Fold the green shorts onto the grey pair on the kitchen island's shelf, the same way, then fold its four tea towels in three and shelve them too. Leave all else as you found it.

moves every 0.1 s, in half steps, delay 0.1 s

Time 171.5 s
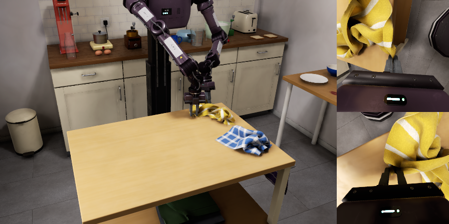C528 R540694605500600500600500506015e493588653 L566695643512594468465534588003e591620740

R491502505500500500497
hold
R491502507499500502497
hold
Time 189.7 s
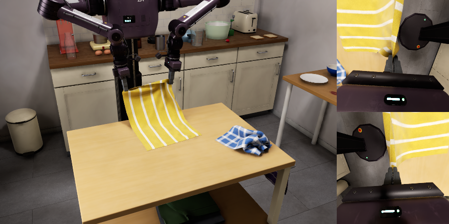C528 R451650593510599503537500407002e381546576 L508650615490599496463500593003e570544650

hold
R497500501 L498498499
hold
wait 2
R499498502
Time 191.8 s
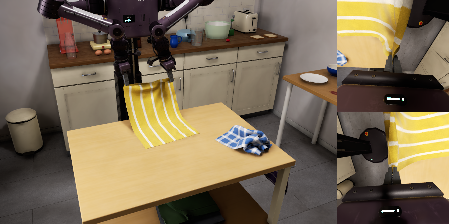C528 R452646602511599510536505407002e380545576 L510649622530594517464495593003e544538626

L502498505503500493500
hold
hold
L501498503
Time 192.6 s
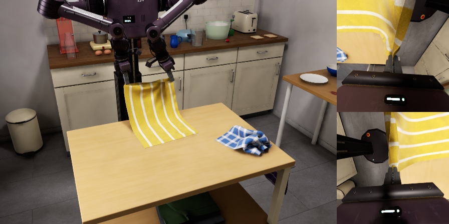C528 R452645602511599510536506407002e381545576 L511649622533593518464495593003e541537624

R504518491504498500500 L504516495502498501500
R507528483506498501500 L504524491
R507534479506498502500e520510494 L506532487502498501500
R508536477506498502500 L506534485502498501500
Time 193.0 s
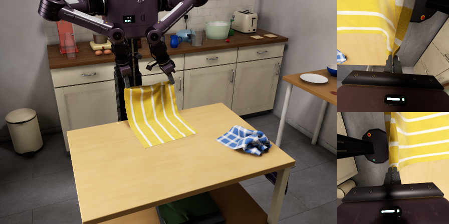C528 R453651599509599514537510408002e383547575 L512654620533592520463494593003e540540623

R508536477506498502500 L504534486501496503500
R508536477507496503500 L504534486501496503500
R508536477507496503500 L506532487504498502500
R508536477506498502500 L506532485
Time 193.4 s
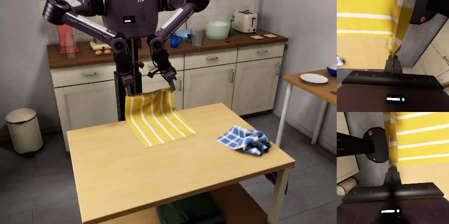C528 R455660593507598520540516410002e388552574 L513662616531592522461491591003e539546622

R508538477506498502500 L505534485502498501500
R509536475507498503500 L505534485502496501500
R509536475506498502500 L505532483501496503500e485520494
R509536475506498502500e535518495 L507532483501498503500e488524493
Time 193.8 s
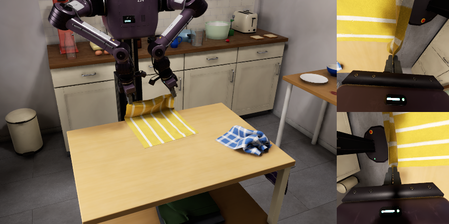C528 R457668587505597525541521411002e393557573 L514670612529592525459489590003e537551620

R509534475506498502500 L505532483501498503500e497536497
R509534475506498502500 L505534483501498503500e501542503
R509536475505498504500 L507534483501498503500e497538501
R509534474505498504500 L506532481501498503500e488534497
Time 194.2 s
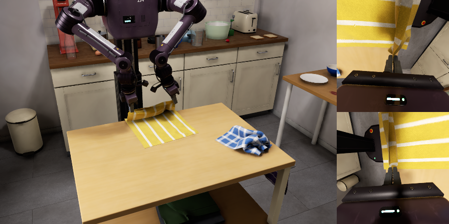C528 R459677581502596529542526413002e401561573 L515677608527592527457487590003e536559620

R508534473506500502500 L506532481503500503500e489536500
R508534473506500502500e534536506 L506532481503500503500e493542506
R509534475506498502500e537544510 L506532481501498503500
R509536475506498502500 L508532482501498503500
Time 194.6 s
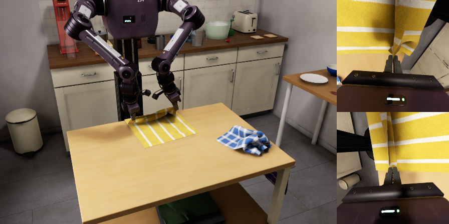C528 R460685575500594534542531415002e409568574 L516685603525592529457484589003e534567620

R507534475504498502500 L505530483501498503500
R506526481503498503500 L504526486
R504518486 L504518491
R502508494 L502508496499500502500
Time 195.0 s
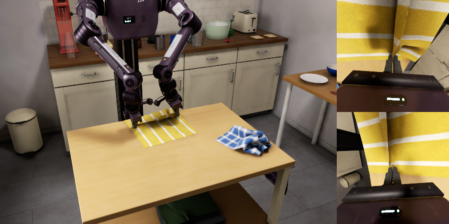C528 R462691569498593537542534416002e417574576 L518691599523593530456483588003e530572620

R500500500500500500500
hold
hold
R499496497500500500512 L504496495500500500511
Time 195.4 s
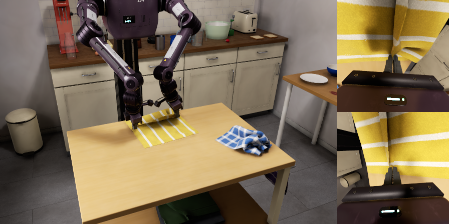C528 R462691569498593537542534416002e418575577 L517691599523593530456483588003e531572620

R501494492 L508494491
L507496494501498498500
R502496496499500502526 L505496498501498498525
R506486485496502498500 L511488485
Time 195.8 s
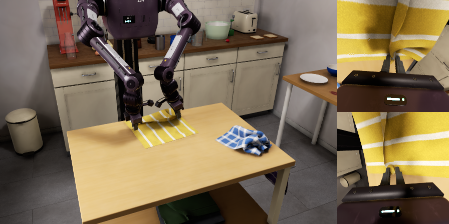C528 R463690567497593536542534416031e419574577 L519690596523592530456482588032e530573620

R513476471493500497507 L521480468498500499507
R516468463490500498500 L524472460494500504500e510492502
R518464464486500498500 L523466462489500506500e533488510
R520462465484498497500 L522462464484498506500e541480511
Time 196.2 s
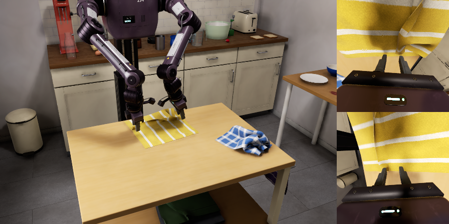C528 R466685559499596529542527414035e419570576 L523685588521594526456485589035e533570621

R519462467484498497500 L522460464482498507500
R519460467484500497500 L520460463482500507500
R520462465484500497500 L520462463482500507500
R519474460482498496500 L521472457483498510500
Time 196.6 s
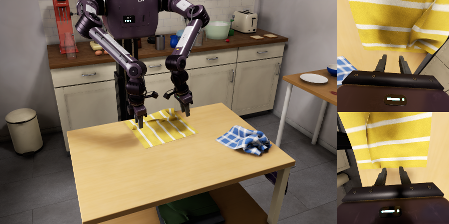C528 R471676551501598517544515411035e418564575 L528677580516598513456495590035e543563624

R522486455481498498500 L524484454484498511500
R524504454485500500500 L524504454488500512500
R524520456488500502500e554540521 L521520457491500511500
R522530459490500502500e563556530 L518530460493500510500
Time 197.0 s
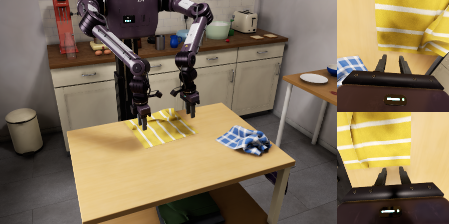C528 R477678539501600505544504410035e425566577 L534678568506600503455500589035e545564625

R519530460490500502500 L514530463495500511500
R514524469493500501500 L513522471494500508500
R511514481494500499500 L510514482495500507500
R505504493 L503506493
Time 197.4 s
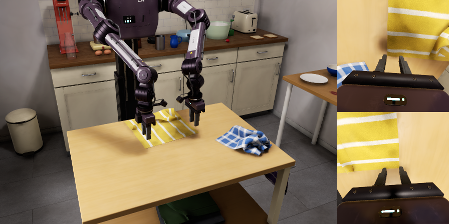C528 R481683532500600501544500410035e437576584 L537683561500600500455500589035e542570624

R497498501497500501500
hold
hold
hold
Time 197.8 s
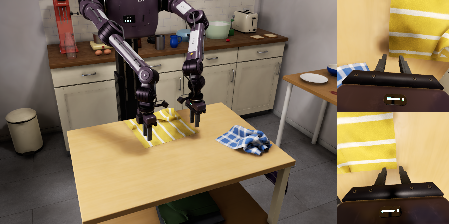C528 R481683532500600500544500410035e439577586 L537683561500600500455500589035e541571624

hold
L499498506
hold
L498498506
hold
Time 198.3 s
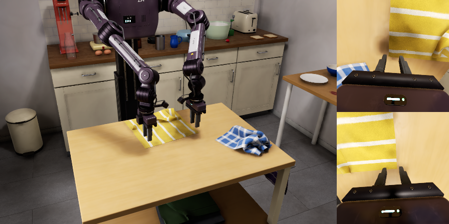C528 R481683532500600500544500410035e439577585 L537683562500600500455500589035e541571624

hold
R485496524498500499497 L486496518498500499500
R480492546496500498500 L472492534496500498493e530496515
R476486559495500496500e411478459 L460486546493500495500
R474484569493500495489e412488471 L450484555493500495487
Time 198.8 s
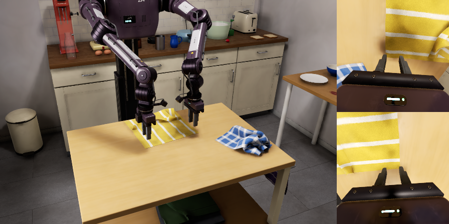C528 R478682538501600498544498410032e424572577 L533682566501600498455502589035e548568628

R474482576491500496500 L446482559493500497500
R475482583491498496494 L444484563491500496481
R474484585493498495500 L443486565491500496500
R472486584493500495495 L443486567491500496494
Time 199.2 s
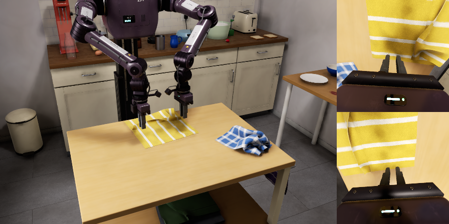C528 R472679554504599491544490411016e406569574 L521679579505600492455510589016e556566633

R470496583493500497500 L446494568493500497500
R468506584494500498497e469504502 L454506571494500498500e505508504
R467514581494500498500e475508502 L461514575494500498500e501512503
R467518580494500498495e479516504 L465518574494500498490e499520506
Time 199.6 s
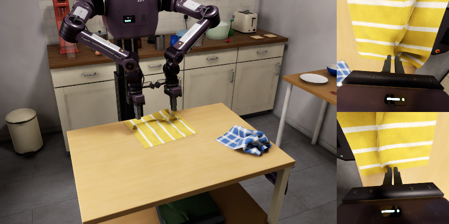C528 R466679572507599485544484412005e398570574 L510679594507599486456516588010e558567635

R471530572494500498500e486524507 L470530568494500498500e494528504
R475544561494500498500e494532508 L477544558494500498500
R484550537e503532508 L489548535
R499546508e508524506 L499544508498500499500
